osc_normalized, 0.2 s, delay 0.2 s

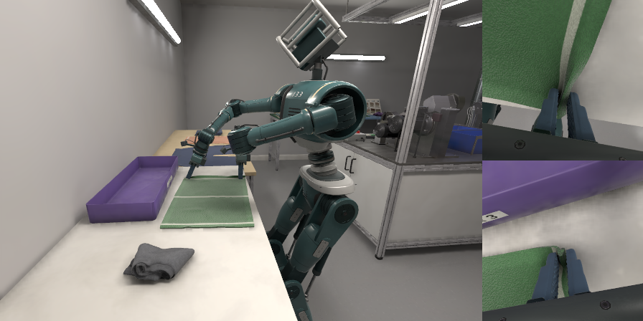R 548 -162 868, 42 -3 -91, -6 -100 0, 12. L 301 -144 865, 0 1 -100, -5 -100 -1, 14. Base. Camera 426 918 1276, -11 -95 -30, -99 11 1

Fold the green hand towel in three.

[0.000, 0.000, 0.000, 0.000, 0.000, 0.000, 1.00, 0.000, 0.000, 0.000, 0.000, 0.000, 0.000, 0.99, 0.000, 0.000, 0.000]
